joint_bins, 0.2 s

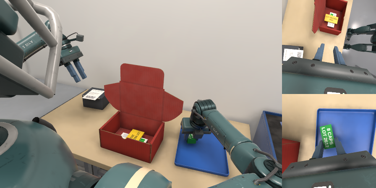R joints 73 39 -75 76 -109 67 13, 633 -220 33, 40 17 -90, 39 -92 0, 35. L joints 93 46 -65 72 -70 101 -55, 532 239 258, 1 -49 -87, -100 -1 -1, 31. Torso joints 390. Base. Camera -77 -280 561, 83 34 -44, 39 -92 2

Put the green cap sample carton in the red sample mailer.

135 140 132 151 132 142 139 76 128 128 128 128 128 128 128 71 128 128 128 128
